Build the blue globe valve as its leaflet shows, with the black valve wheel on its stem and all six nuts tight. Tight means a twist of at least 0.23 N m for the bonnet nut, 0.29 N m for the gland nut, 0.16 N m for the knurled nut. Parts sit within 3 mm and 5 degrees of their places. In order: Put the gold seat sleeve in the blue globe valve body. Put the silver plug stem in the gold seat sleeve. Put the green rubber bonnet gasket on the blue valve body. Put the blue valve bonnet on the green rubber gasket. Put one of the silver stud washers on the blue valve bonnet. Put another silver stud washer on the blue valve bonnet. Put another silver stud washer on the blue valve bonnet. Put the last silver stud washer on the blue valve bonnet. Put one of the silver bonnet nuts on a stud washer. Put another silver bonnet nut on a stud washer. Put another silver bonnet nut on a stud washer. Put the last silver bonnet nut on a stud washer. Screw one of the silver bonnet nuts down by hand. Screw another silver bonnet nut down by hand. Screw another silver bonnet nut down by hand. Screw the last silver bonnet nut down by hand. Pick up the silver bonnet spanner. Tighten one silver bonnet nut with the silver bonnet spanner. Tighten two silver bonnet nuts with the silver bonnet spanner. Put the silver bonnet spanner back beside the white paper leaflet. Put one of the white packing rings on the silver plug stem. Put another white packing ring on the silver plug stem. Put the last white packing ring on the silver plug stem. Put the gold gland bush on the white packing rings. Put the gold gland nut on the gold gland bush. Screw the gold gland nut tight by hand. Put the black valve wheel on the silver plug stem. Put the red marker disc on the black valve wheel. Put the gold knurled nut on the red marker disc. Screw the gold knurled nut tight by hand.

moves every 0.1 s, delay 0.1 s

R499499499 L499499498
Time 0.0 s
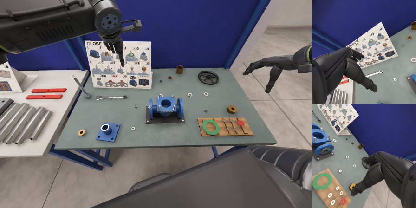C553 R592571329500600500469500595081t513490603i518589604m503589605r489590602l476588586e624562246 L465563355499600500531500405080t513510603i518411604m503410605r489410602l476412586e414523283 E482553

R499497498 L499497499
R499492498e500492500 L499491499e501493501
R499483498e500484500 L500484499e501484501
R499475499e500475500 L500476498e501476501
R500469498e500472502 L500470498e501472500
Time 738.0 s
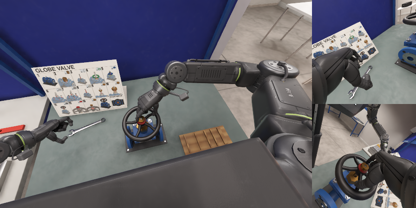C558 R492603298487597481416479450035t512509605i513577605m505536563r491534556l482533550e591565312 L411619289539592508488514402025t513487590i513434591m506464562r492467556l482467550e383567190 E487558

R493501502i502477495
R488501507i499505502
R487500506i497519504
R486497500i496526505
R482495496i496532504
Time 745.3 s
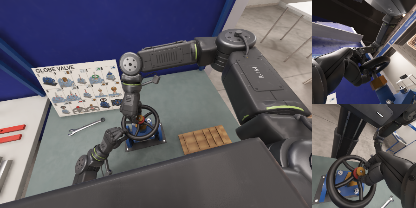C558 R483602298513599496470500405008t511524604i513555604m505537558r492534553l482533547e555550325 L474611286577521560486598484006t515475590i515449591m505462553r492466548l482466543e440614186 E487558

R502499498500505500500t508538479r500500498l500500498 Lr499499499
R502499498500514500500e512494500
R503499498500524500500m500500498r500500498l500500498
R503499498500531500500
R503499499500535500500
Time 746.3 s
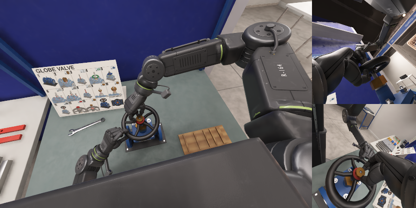C558 R483603298507599488414500450005t505527603i513553604m506538553r492535548l482534543e570545323 L474611286577521560486598484006t515475590i515449591m505462553r491465547l482465543e439614186 E487558

R503499497500531500500e511478494
R503499496499529500500t518533482i506470484
R503499496499526500500i506471484r500501500
R502499495500523500500i506471485
R502499495500519500500i506472485
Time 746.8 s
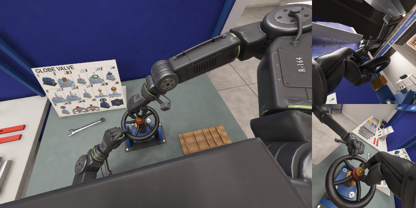C558 R483603299502599486400500492007t508526603i513553604m506538553r491536547l481535542e575536320 L474611286577521560486598484006t514475590i515449591m505462553r491465547l482465543e439614186 E487558

R501499494500515500500t515534482
R501499495499510500500e502500500
Re500499500
hold
Rt516533482
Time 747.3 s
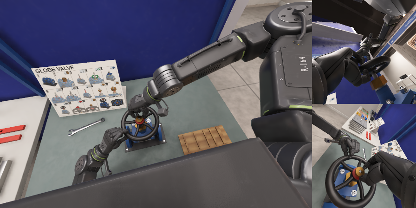C558 R484603299499599486400500509006t508526603i513553604m506538553r491536547l482535542e576535319 L474611286577521560486598484006t514475590i515449591m505462553r491465547l482465543e439614185 E487558

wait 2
Rt510518494i503485495
Rt499500500i500499500
Rt500499500i500501500
R500500495t501499500i499501500
Rt503499500i500501500
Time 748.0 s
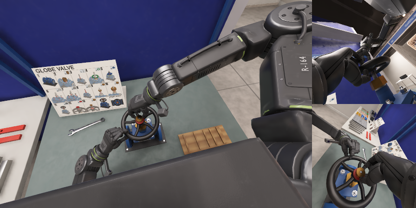C558 R484602298499599486400501509010t505524603i513556605m506538553r491536547l482535542e576535320 L474611286577521560486598485006t514475590i515449591m505462553r491465547l482465543e439614186 E487558

Rt503499500i500501500
Rt505493500i500507500m500499503r500498502l500499503
Rt507492501i500508500m500499506r500498503
Rt508494501i500505500m500499506r500499505l501498505
Rt504499500i500500501m500500505r500499503l500500503
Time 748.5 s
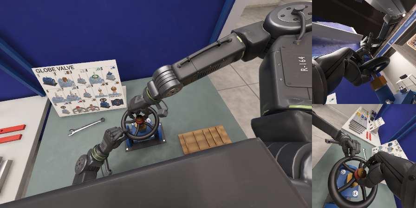C558 R483603298499599485400501509022t511516604i513563605m506536557r491534549l481534545e576535320 L474611287577521560486598484006t514475590i515449591m505462553r491465547l482465543e439614186 E487558

Rt500501500i500498500m500500504r500500502l500500502
Rt499502500r500500502l500500501
Rl500500501
Rr500500502
Rr500500502l501500501
hold
R501500499501491500500
